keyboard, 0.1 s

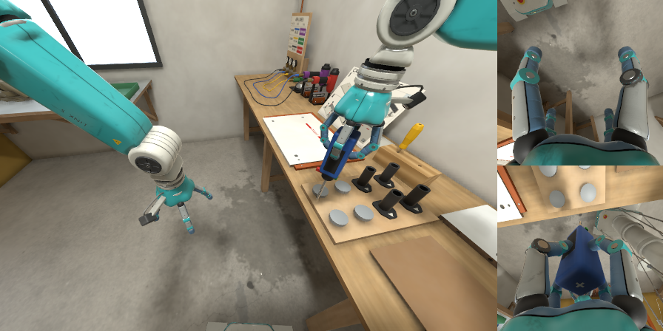R 196 212 285, -4 100 0, -68 -3 -74, 34, tips 0 -23 121, 23 0 121, 0 25 122, -24 0 122. L -179 392 265, -7 99 12, -88 0 -47, 126, tips 0 72 123, 73 0 123, 0 -73 123, -73 0 123. Base. Head 2 42. Camera 481, 0 67 74, 100 0 0

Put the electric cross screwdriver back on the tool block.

R> x15 L> x1 B 32 1 -1.3
